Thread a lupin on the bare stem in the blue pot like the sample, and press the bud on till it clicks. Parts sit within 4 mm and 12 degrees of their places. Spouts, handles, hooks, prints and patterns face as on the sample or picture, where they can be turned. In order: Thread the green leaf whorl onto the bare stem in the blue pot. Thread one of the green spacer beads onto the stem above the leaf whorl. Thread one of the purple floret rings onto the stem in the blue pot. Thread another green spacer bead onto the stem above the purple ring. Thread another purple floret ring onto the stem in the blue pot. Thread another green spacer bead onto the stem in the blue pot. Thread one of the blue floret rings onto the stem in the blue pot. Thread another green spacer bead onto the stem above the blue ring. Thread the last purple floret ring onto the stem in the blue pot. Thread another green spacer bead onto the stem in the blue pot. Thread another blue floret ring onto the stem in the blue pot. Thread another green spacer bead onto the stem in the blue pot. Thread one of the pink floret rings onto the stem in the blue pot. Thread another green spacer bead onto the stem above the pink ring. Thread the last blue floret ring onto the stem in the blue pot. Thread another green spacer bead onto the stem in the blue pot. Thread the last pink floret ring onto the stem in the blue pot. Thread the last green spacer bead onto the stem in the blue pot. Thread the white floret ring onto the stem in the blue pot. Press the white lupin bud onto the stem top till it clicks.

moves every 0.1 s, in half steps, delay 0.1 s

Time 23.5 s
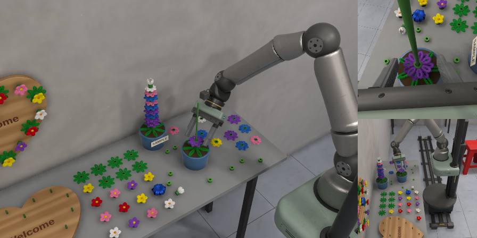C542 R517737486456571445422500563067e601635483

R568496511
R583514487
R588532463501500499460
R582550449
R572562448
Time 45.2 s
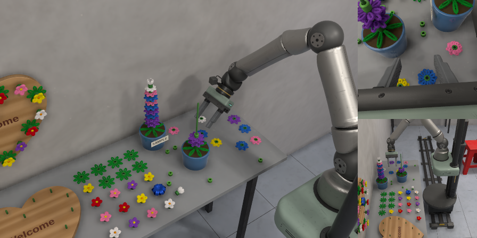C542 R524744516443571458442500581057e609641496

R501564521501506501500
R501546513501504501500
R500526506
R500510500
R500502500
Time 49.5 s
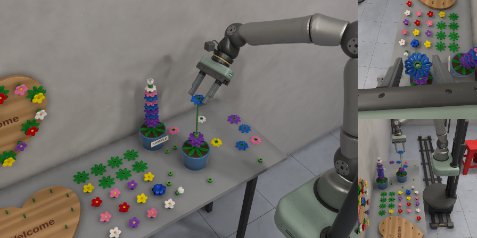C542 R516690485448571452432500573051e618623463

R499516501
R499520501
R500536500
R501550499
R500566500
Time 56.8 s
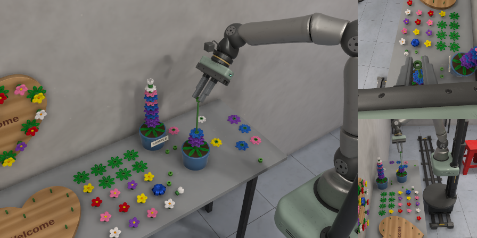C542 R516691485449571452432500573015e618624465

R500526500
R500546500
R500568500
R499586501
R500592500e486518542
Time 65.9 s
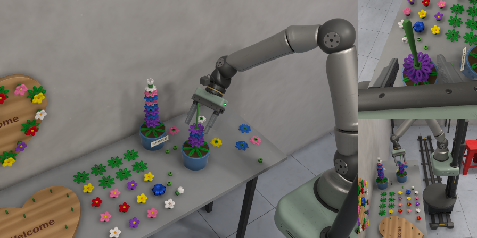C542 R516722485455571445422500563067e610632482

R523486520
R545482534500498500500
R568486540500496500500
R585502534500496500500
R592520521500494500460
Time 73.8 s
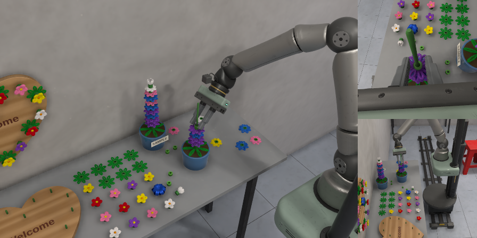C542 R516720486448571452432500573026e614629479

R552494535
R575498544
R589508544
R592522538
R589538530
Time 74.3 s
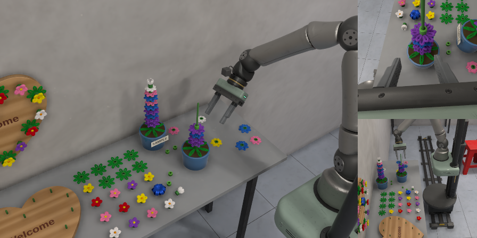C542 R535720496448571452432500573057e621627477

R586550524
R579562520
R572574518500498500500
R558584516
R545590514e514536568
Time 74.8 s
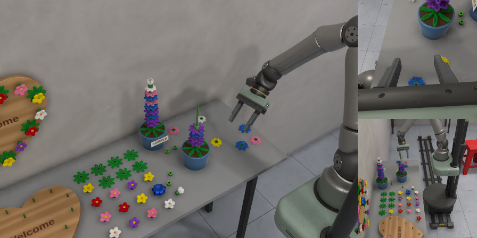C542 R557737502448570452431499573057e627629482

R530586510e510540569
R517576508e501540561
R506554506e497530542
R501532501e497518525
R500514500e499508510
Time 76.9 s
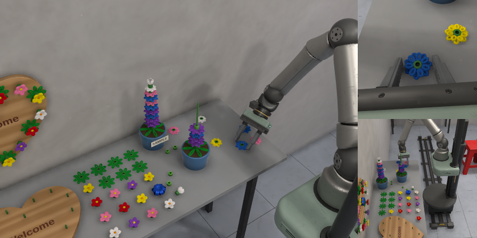C542 R562762505449570451431500572051e628643504

R490440496
R483416494
R476406490
R470404487499502499500
R465404484
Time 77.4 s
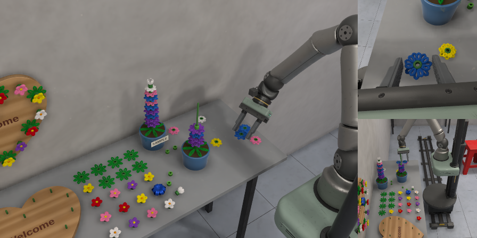C542 R559744503449571451431500572051e628632490

R462406484
R459408484
R456408482
R452410480
R448414479
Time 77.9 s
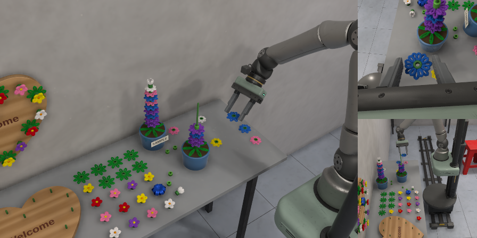C542 R548718499449571452431500573051e626624471

R443418477
R439420476
R432428472
R426442469
R425462470
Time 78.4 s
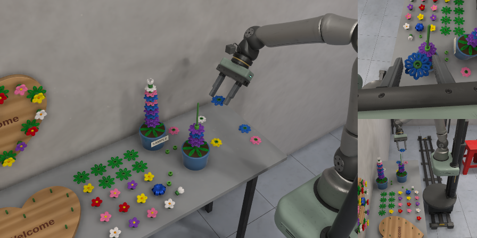C542 R532695492449571451431501573051e624622463

R434480473
R452494480
R470500487501502501500
R487502496
hold
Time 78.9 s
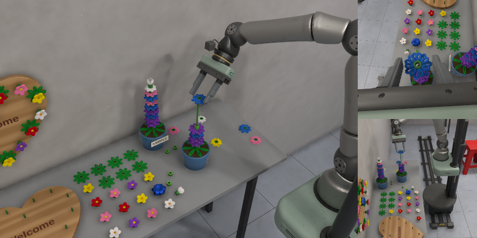C542 R516690485449571452432500573051e620624466

hold
hold
R501506501
R501514501e503504511
R501518501
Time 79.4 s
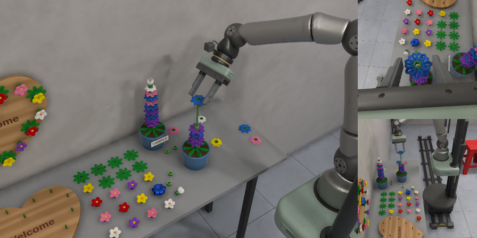C542 R516691485448571452432500573051e620624466

R501522501
R499534499
R500550500
R500564500
R500574500
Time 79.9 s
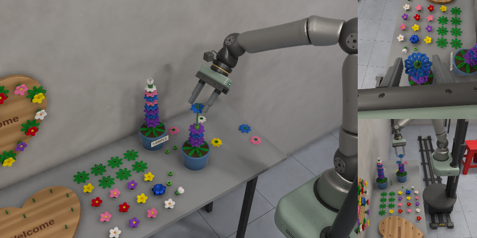C542 R516701485448571452432500573051e619625470

R500570500
R500558500
R501538501
R501524501500500500510
hold
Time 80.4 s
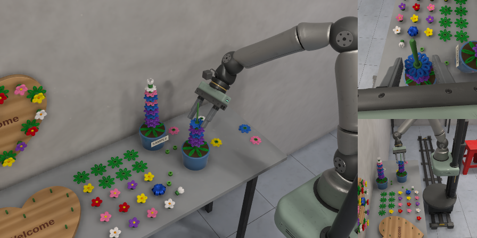C542 R516716485448571452432500573051e616628477

hold
R500500500
hold
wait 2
R499482499
R494460497500502500500
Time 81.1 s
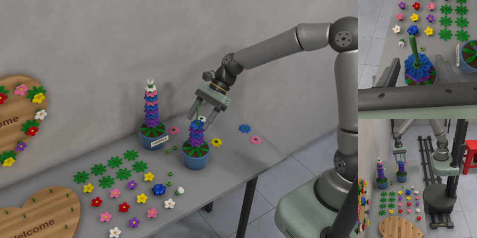C542 R516717485448571452432500573061e616629478

R484434487501506499500
R472418477503512497500
R452422460503516497500
R436442448501516496500
R429480438503518494500
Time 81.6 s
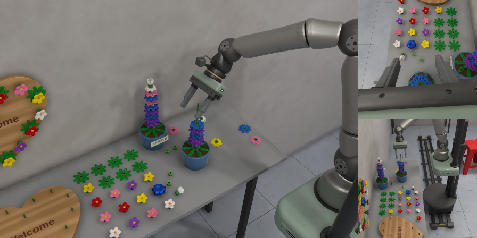C542 R510700480446573457438500579061e617625467

R429516435504520496466
R438552441504522496500
R452580452503522494500
R467596462503522494500
R480606472503522494500
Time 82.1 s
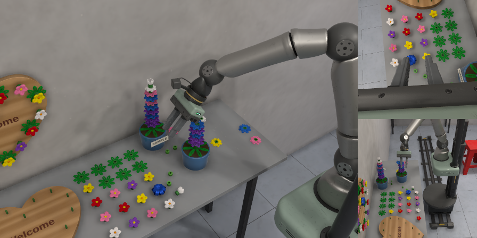C542 R492710463443577472456500590027e607626465

R492610480503522494500
R499610487503520494500
R504610490503518494500
R508610494501518496500
R511600500501516496500
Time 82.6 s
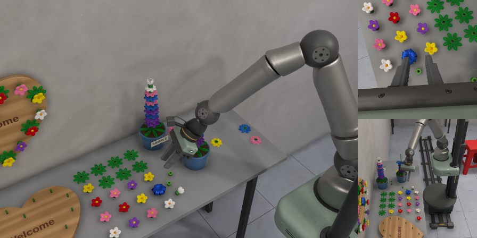C542 R490740458443581484474500596027e593632466

R511586503501512496500
R507560501
R506536500
R503516500
hold
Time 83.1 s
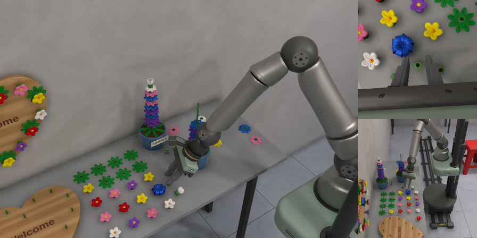C542 R492758459444582489481500598027e584640472

hold
hold
R500510500
R501520499
R500522500
R500518500
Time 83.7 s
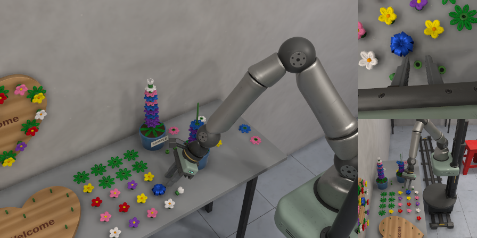C542 R492760458444582489481500598027e582642474

R500512500
R500506500500502500484
R500500500
R500498500500500500500
hold
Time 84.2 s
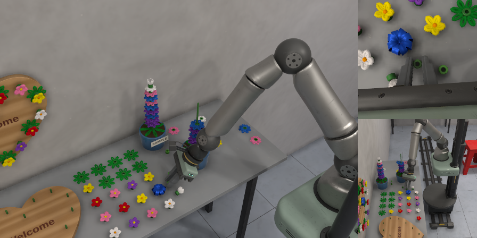C542 R492763459444582489481500598015e581644475

R500498500
R499486499500500500495
R497470500500498500500
R493442499500494500500
R489418497500490500500
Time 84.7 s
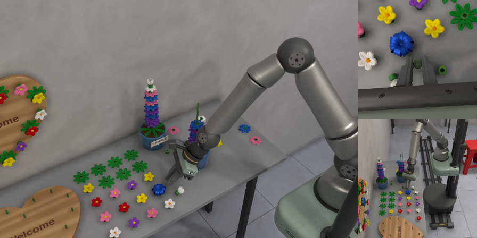C542 R492759458444582489480500598015e582642473

R489406497500484500500e544462470
R492402503500482500500e545468483
R496400510500480500500e545472489
R501402513500480500500e544476493
R511404520499480499500
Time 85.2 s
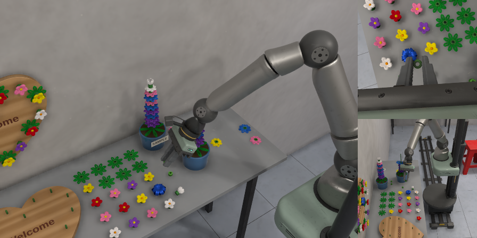C542 R490734459446582481466500594015e594632466

R520406525499478499500
R528410531500476500500
R535416535500478500500
R544422541500480500500
R548428545500480500500
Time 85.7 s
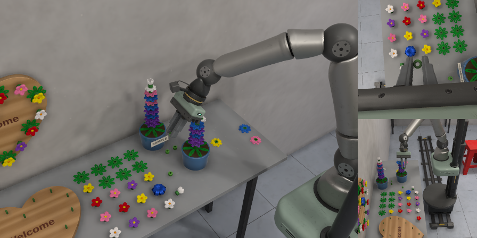C542 R496708467451582470448500585015e606626464

R554436551499480499500
R558446552499482499500
R555460550500486500500
R549474544500490500500
R534490534500494500500
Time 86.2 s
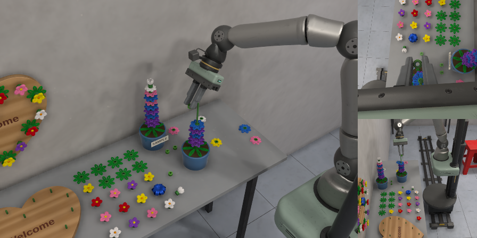C542 R511691480457582462434500575015e615624463

R520500523
R510502510
hold
hold
hold
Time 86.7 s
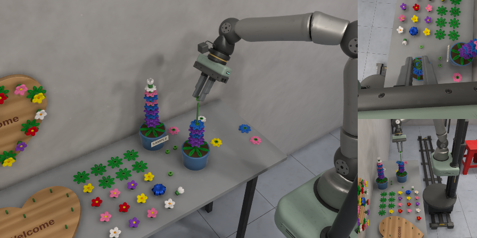C542 R516690486458582461432500573015e617623463

hold
R500508500
R500516500
R499520501
R500528500
R500550500
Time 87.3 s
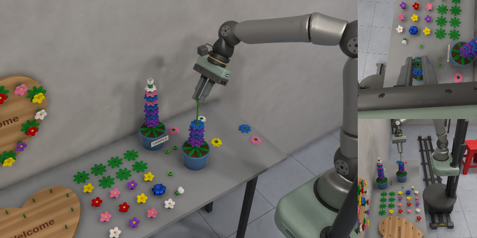C542 R516693486458582461432500573015e617624464

R500570500
R500578500
R500574500
R500552500
R501530501500500500511
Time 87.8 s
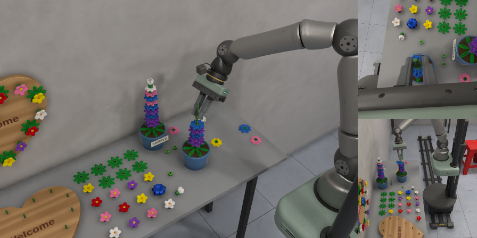C542 R516711485458582461432500573015e614626469

R501514501
hold
R500500500
hold
hold
R510490510500500500525
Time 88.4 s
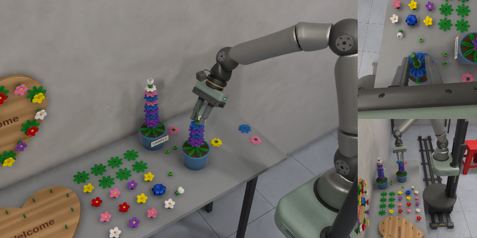C542 R516715486458582461432500573026e613626471

R520482525500502500500
R521482550499508501500
R514490571496514504500
R494516585496522504500
R470544586494526506500e483532565
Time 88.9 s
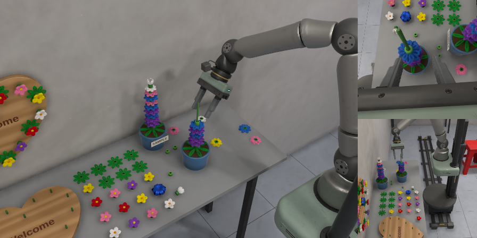C542 R520712496454581463436500577051e615626472

R453562578496528507500
R449572571497530508500
R445578558497530508500
R446584554497530508500
R448588547497530508500
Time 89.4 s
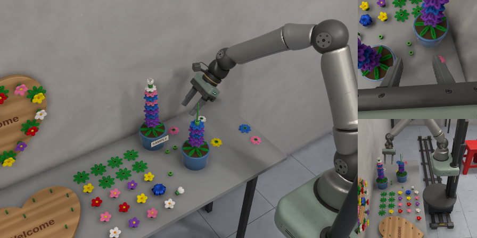C542 R508729517441576473459500591051e607637489

R450590538499528510500
R460588528500524508500
R473580521500518506500
R483560511500510503500
R492536503
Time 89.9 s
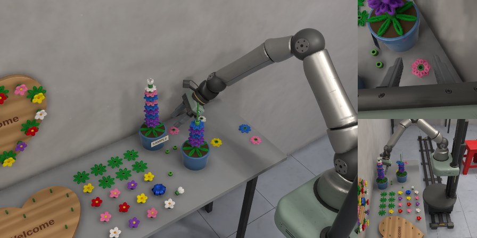C542 R497751526431571486480500598051e600653505

R499516499
R500504500500502500500
hold
hold
R500510500
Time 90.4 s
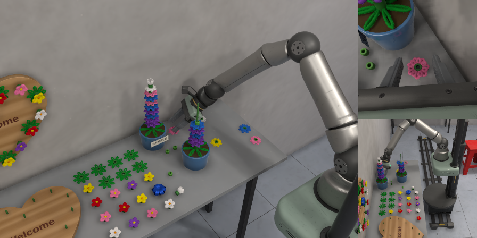C542 R496758527430571488483500599051e600656508

R499520499
R500522500
R500518500
R500512500
R500506500500500500489
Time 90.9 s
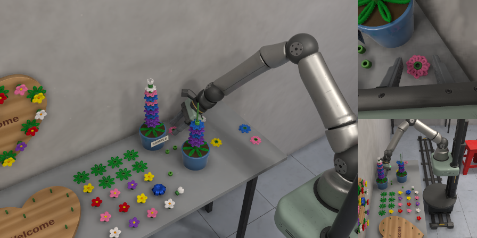C542 R496762527430571488483500599051e599659511

hold
R500498500
hold
R500496500
R501484499500498500494
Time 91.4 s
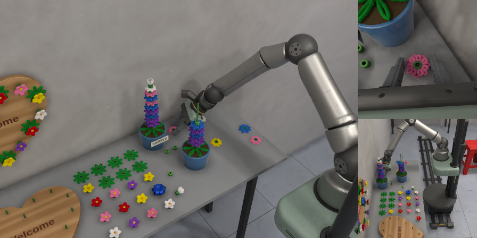C542 R496762527430571488483500599045e599660511

R504464496
R514436489500492500500
R523410480500486500500e523440455
R528398472500482500500e530436448
R530398467500478500500e528442446
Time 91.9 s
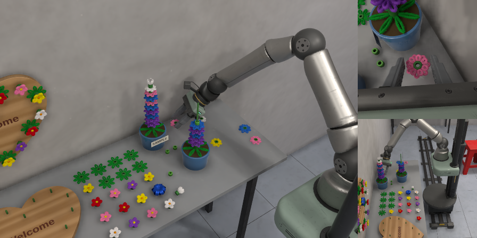C542 R499748524431571484477500597044e602650504

R530400465500476500500e528448446
R528400463499476499500e528454449
R527400459499474499500
R523400455500472500500
R518400451500474500500
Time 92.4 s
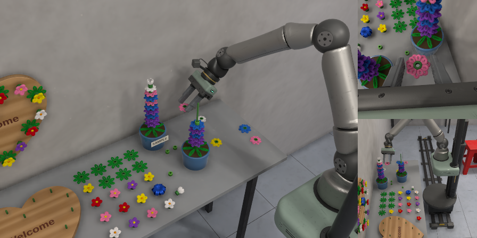C542 R507720514437571469456500590044e611635489

R517404446500476500500
R517408438499476501500
R516418431497478500500
R517440426499482499500
R520464426500486500500
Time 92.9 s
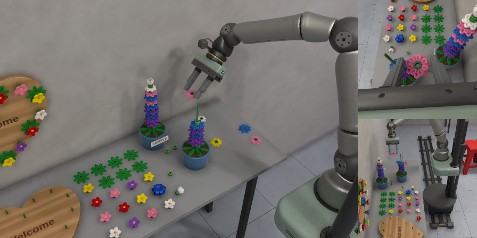C542 R512694498445571456437500578044e616627475

R518486445500492500500
R513500467
R507504484
hold
hold
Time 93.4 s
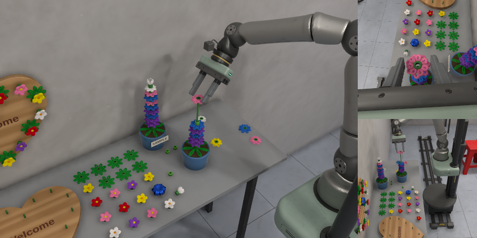C542 R516690485448571452432500573044e619624466

hold
R499506501
R497514500
R499520499
R500524500
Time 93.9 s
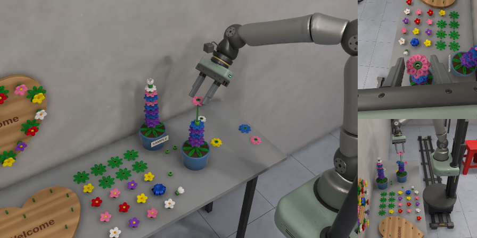C542 R516692485448571452432500573044e619624466

R500544500
R500562500500498500500
R500568500
R501564501
R500548500
